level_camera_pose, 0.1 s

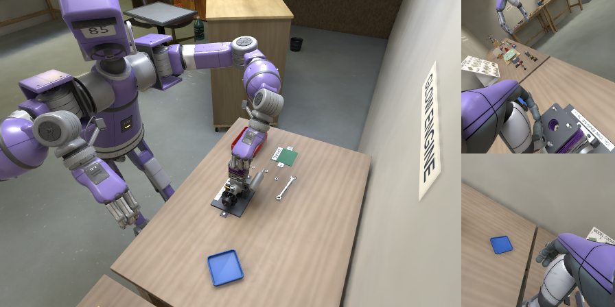R -260 534 395, 0 100 0, 78 0 -62, 69, tips 15 5 125, 21 89 125, 4 89 126, -12 89 122. L 34 638 630, 1 100 0, 61 -1 79, 0, tips 17 -36 106, 20 -56 108, 6 -45 64, -10 -43 56. Base. Camera 796, 0 68 74, 100 1 0
R435634349500600500578500438069t500500500i500500500m500500500r500500500 L508660408501600500561499579000t500500500i500500500m500500500r500500500 B500500500

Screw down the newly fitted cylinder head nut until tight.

Rr500499500 L508660408500600500591500542000t501491495i501510494
